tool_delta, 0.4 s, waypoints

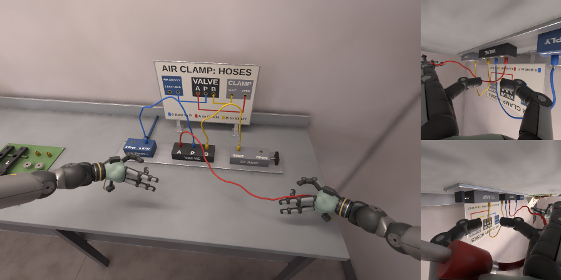R 308 658 407, -67 33 67, -70 4 -72, 28, tips 0 -24 129, 23 103 129, 0 22 131, -23 101 131. L -243 614 474, 74 44 52, -57 -1 82, 29, tips 0 24 129, 23 -101 131, 0 -22 130, -23 -102 129. Base. Camera 742, 0 71 70, 100 0 0

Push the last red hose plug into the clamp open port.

R530505512493531491504t500498500i500500501m500503500r500502498 L500500499500500500499t500500499i500499499m500500500r500500501 B500500500
